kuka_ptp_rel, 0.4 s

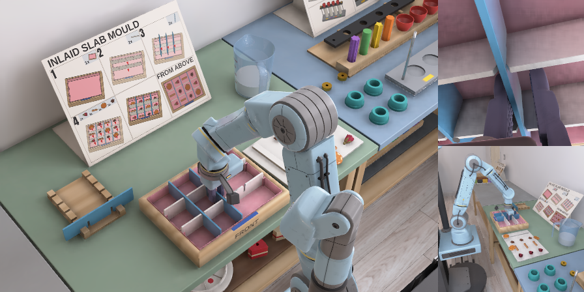R joints 12 14 12 127 -16 46 -10, 427 -11 820, 0 0 -100, 1 -100 0, 16. Torso joints 340. Base. Camera -341 642 2014, 53 -46 -71, -65 -76 0

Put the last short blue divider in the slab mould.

PTP_REL {A1 -0.20, A2 -0.92, A3 0.22, A4 -0.60, A5 -0.17, A6 1.77, A7 -0.36}
